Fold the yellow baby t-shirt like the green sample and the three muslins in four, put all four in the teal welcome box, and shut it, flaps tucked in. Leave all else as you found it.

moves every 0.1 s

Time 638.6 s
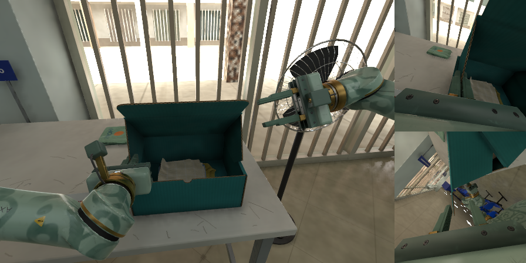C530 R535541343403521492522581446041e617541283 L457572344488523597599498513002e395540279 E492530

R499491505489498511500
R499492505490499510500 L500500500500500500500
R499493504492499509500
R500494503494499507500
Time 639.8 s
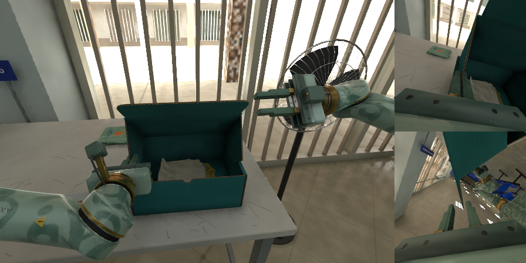C530 R531536342401500488508572431027e616545284 L457572344488523597599498513002e396540279 E492530

R486498496499500500495
R484499497
R484499497
R487499498e497496503
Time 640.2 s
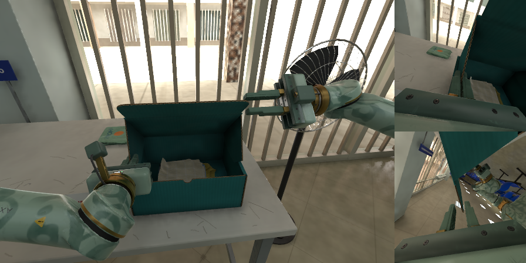C530 R524535341401500488508571430022e614545285 L457572344488523597599498513002e396540279 E492530

R491500499
R495500499
hold
hold
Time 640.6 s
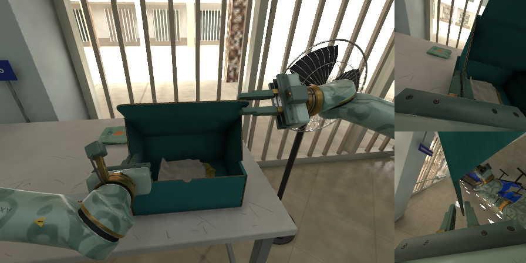C530 R522535341401500488508571430022e613544286 L457572344488523597599498513002e395540279 E492530

hold
R500500499500500500478
R501500499
hold
hold
